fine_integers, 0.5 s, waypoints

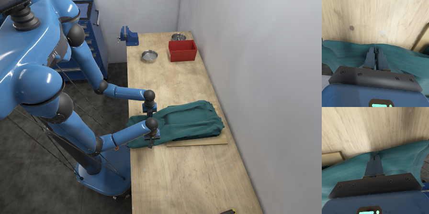R 419 -123 905, 0 0 -100, -100 3 0, 2. L 426 82 904, -1 1 -100, 100 -4 -1, 12. Base. Camera 373 -624 1991, 11 57 -81, 99 -14 3
41851,-12305,90465,-21868,22553,37,224,42616,8157,90417,-22560,-21734,-12,1184,0,0,0

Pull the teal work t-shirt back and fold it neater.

41838,-12306,90453,-21863,22546,-8,3922,42602,8159,90388,-22563,-21738,-15,3922,9,0,0
